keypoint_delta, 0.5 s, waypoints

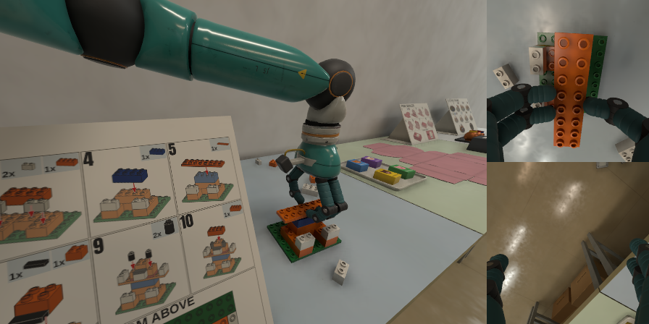R 501 45 -28, 0 100 -1, -87 0 49, 126, tips 0 -75 146, 12 74 147, -12 74 147. L 133 221 275, 1 100 -2, -36 2 93, 25, tips 0 23 130, 12 -19 131, -12 -19 131. Base. Head 22 22. Camera 293, 0 38 92, 100 0 0

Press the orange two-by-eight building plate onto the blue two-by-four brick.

R500500500i500500500m500500500 L500500500497500509503500492t500503500i500494500m500494500 B500500500
